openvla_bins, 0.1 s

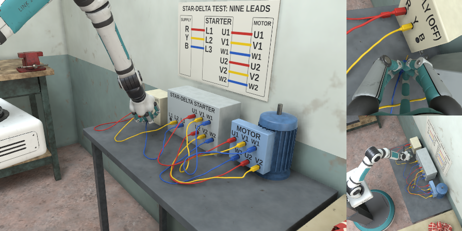R -101 9 1207, 20 54 82, 82 37 -44, 6, tips 0 -11 141, 5 -3 139, 6 7 140, -3 12 142, -11 -9 142. Base. Camera 493, 0 -94 -35

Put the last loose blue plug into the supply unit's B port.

127 126 129 130 134 129 10 128 128 128 128 128 128 128 128 128 128 128 128 128 128 128 128 128 128
